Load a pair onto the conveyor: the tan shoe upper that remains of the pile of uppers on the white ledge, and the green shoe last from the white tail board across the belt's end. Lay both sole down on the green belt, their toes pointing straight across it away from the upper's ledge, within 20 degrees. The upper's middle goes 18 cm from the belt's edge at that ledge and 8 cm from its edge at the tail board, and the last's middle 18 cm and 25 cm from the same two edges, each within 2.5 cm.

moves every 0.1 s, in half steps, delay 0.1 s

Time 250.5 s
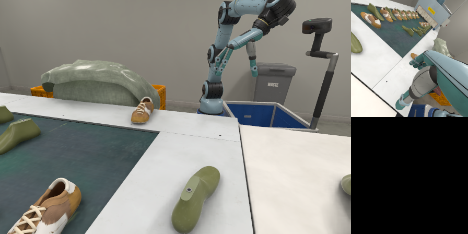C521 R560527439500600500400500505114t518487647i525624648m505625649r485625645l467623622e575463549

hold
R490502506
R474506513
R446512524500502500500
R419518536500504500500
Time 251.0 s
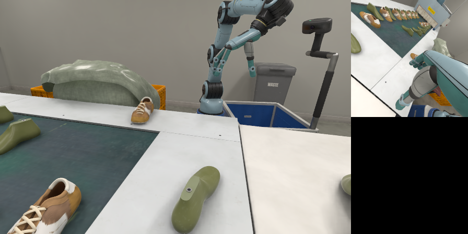C521 R557528440500600500400500505114t518487647i525624648m505625649r485625645l467623622e574463551

R395524545
R383524552500504500500
R378528553500504500500
R377528555499506502500
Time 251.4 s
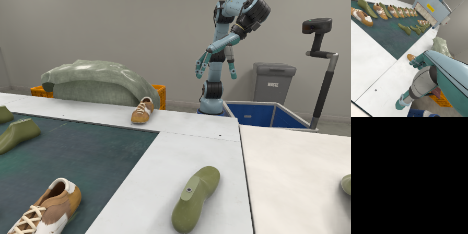C521 R538532449501600500400501507114t518487647i525624648m505625649r485625645l467623622e569461559

R375528554
R377528555501506503500
R377528555
R377526555501506503500
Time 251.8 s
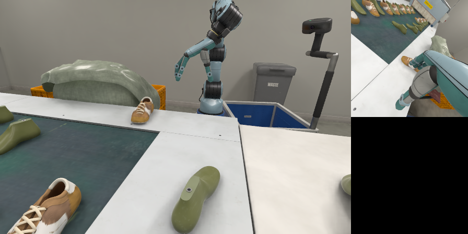C521 R517537458501600500401501510114t518487647i525624648m505625649r485625645l467623622e566460565

R375528554
R375530554499506502500
R377534555
R378536553501506503500
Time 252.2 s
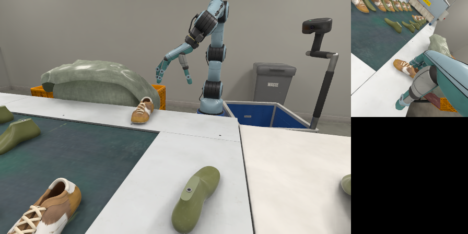C521 R496543468501600500401501513114t518487647i525624648m505625649r485625645l467623622e563460568

R379542552
R380546550501504503500
R387556550499504502500
R396564546499504502500
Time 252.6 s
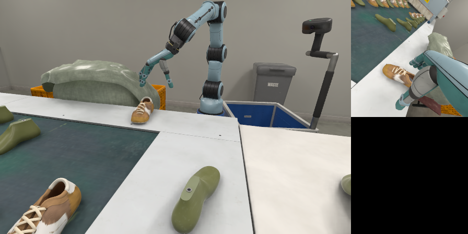C521 R475550477501600500401501515114t518487647i525624648m505625649r485625645l467623622e558461567

R419566536501504503500
R447562522
R472546512
hold
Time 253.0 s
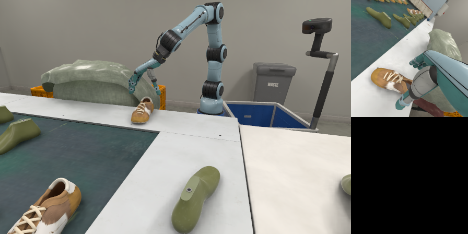C521 R465561482500600500401500517114t518487647i525624648m505625649r485625645l467623622e554463564

hold
hold
R501504498
R498520499t500503501i500496501m500496500r500496500l500497501
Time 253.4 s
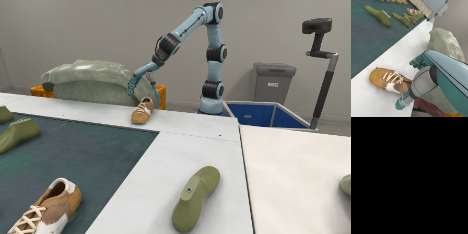C521 R464562482500600500401500517114t518487647i525624648m505625649r485625645l467623622e553463563

R496540500t500507501i500493501m500493500r500493500l500495503
R493564500t500510501i500490500m500490500r500490500l500493504
R493580500t500511500i500490500m500489500r500490500l500494503
R496584500t500503500i500500501m500499500r500495500
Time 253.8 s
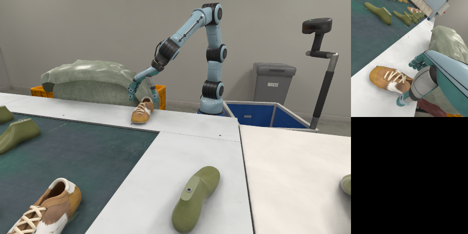C521 R463571482500600500401500517098t518498648i525613649m505614649r485615645l467615626e551465560

R497574501t500513501i500495501m500496500r500495500l500496502
R499560502t500501500i500498499r500498500
R500544500t500502500i500500499m500495500r500498500
R500528500t500497499i500501499r500499500
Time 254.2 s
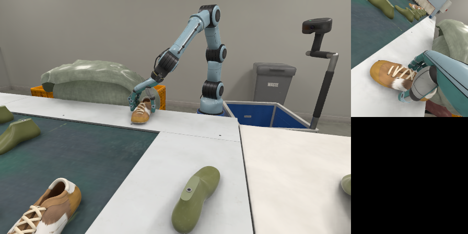C521 R463583482500600500401500517089t518503649i525610649m505610649r485611645l467611628e548467556

Rt500503500i500498500
R500502500t500514501i500491501m500497500
Rt500499500i500499500m500500499
Rm500501500
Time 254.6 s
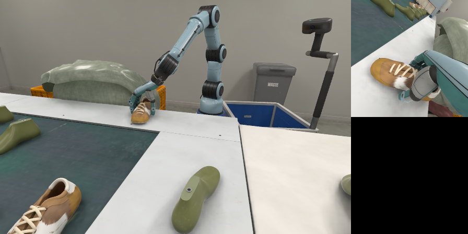C521 R463584482500600500401500517078t518510649i525606650m505608649r485610645l467611628e547468555

hold
Rt500501499i500498499m500495500r500496500l500498501
Ri500496500m500495500r500495500l500497501
Rt500504500i500495500m500495500r500495500l501496501
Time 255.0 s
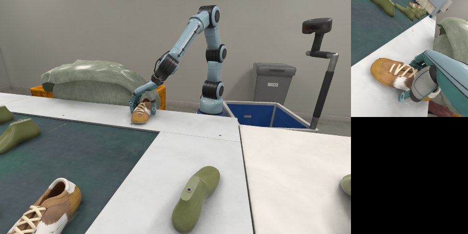C521 R463584482500600500401500517082t518506648i525606649m505605649r485607645l467609629e547468555

Rt500505500i500494500m500495500r500495500l501495501
Rt500505500m500495500r500495500l500497500
Ri500495500m500495500r500495500l499500499
Rt500504500i500494500m500495500r500495500l499502498
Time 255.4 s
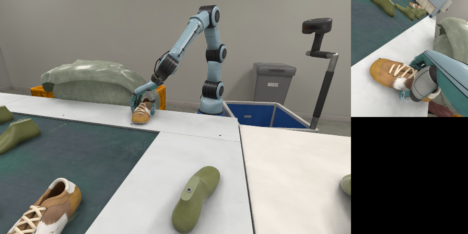C521 R463584482500600500401500517072t518511648i525600649m505600649r485601645l469599632e547468555

Rt500505500m500495500r500495500
Rt499500500i500501500m500495500r500495500
Ri500501500m500495500r500495500l499498499
Rt500505500i500498500m500499500l500494500
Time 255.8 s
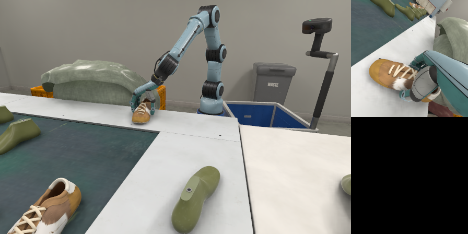C521 R463584482500600500401500517069t518510648i525599649m505595649r485595645l467601630e547468555

Rt501515500i500493500m500499500r500499500l500493500
Rt501524498i500489499m500497499r500498500
Rt501524497i500489499m500495499
R500494500t501523497i500487499m500493499l500499500
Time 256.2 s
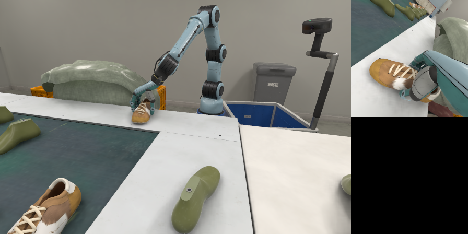C521 R463584482500600500401500517065t519514648i525598649m505595649r485595645l467595630e547468555

R500480500i500486499l500498500
R499460490t500522497
R499440474l500498500
R498438445
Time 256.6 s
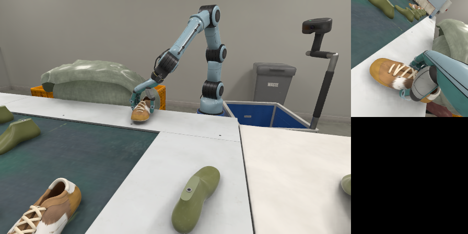C521 R462579481499600500401499517065t519514648i525598649m505595649r485595645l467594630e548467557

R497450415
R495468390501502498500
R493484378
R494494373498502499500
